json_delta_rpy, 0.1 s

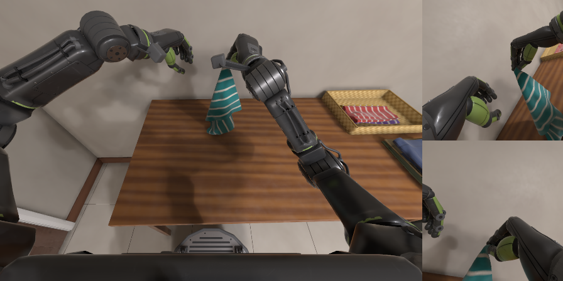R 602 -60 1131, 71 30 -64, 70 -20 69, 0, tips 13 38 125, 20 49 125, 3 47 125, -13 47 122, -28 49 109. L 579 81 1126, 40 -28 -87, -72 50 -49, 24, tips 15 -27 124, 21 -66 126, 4 -67 126, -12 -67 122, -27 -69 109. Base. Head 0 52. Camera 99 0 1355, 61 0 -79, 0 -100 0

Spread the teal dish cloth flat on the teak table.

{"right": {"position": {"x": 2.5, "y": -3.6, "z": 2.9}, "rotation": {"roll": -3.0, "pitch": -0.5, "yaw": -0.9}}, "left": {"position": {"x": -6.6, "y": 7.6, "z": 9.3}, "grip": 0.26}}
